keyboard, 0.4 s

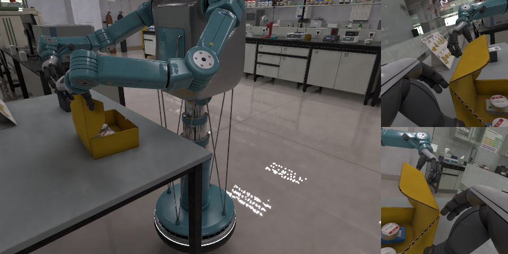R -479 239 929, 50 84 -23, -1 -26 -96, 62, tips 15 8 125, 21 85 126, 4 85 126. L -340 239 730, -5 84 54, 91 26 -33, 63, tips 15 -8 125, 21 -85 126, 4 -85 125. Base. Camera 1247, 0 41 91, 100 1 0

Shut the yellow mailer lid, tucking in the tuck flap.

R> d7 s2 e2 l2 L> w8 i2 q2 l1
